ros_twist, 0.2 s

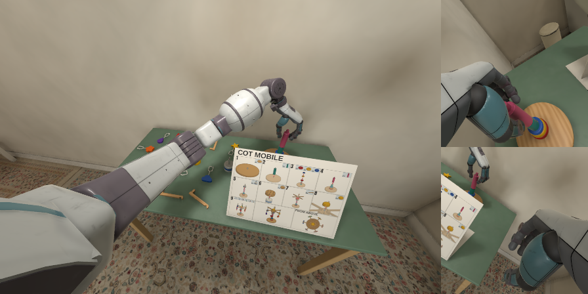R 617 -408 362, 0 0 -100, 92 39 0, 38, tips 21 29 153, 34 87 154, 9 87 154. L 898 54 189, 0 1 -100, -39 92 1, 34, tips 22 -32 153, 33 -87 154, 9 -85 154. Base. Head 30 42. Camera 218 42 646, 64 37 -67, 50 -87 0

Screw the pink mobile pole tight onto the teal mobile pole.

right_twist: {linear: {x: 0.000, y: 0.000, z: 0.000}, angular: {x: 0.00, y: 0.00, z: 0.00}}
right_gripper: {position: 0.038}
right_thumb: {thumb_x: 0.000, thumb_y: 0.000, thumb_z: 0.000}
right_index: {index_x: 0.000, index_y: 0.000, index_z: 0.000}
right_middle: {middle_x: 0.000, middle_y: 0.000, middle_z: 0.000}
left_twist: {linear: {x: 0.001, y: 0.002, z: 0.003}, angular: {x: 0.01, y: 0.01, z: 1.75}}
left_gripper: {position: 0.024}
left_thumb: {thumb_x: 0.000, thumb_y: -0.014, thumb_z: 0.000}
left_index: {index_x: -0.001, index_y: 0.033, index_z: -0.001}
left_middle: {middle_x: 0.000, middle_y: 0.020, middle_z: 0.001}
cmd_vel: {linear: {x: 0.000, y: 0.000}, angular: {z: 0.00}}
head: {pan: 0.00, tilt: 0.00}
